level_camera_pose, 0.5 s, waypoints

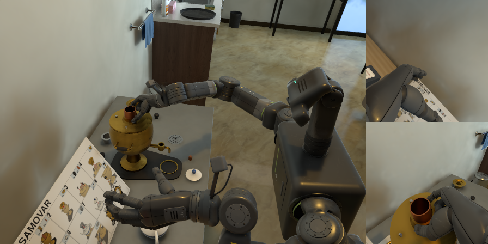R -166 651 899, -60 74 -29, -42 1 91, 34, tips 21 13 125, 21 79 126, 6 45 63, -10 43 56, -22 42 51. L -77 457 383, -64 24 73, 75 1 66, 96, tips 15 12 123, 21 -106 124, 4 -106 125, -13 -107 122, -28 -104 102. Base. Camera 921, 4 60 80, 100 -6 0
R458663475440574471458501591034t500500500i500500500m500500500r500500500l500500500 L481614346436524573575501566096t500500500i500500500m500500500r500500500l500500500 B500500500

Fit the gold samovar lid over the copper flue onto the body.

R459663475440574471458501591047t499488499i500512500m500499504r500498503l501498502
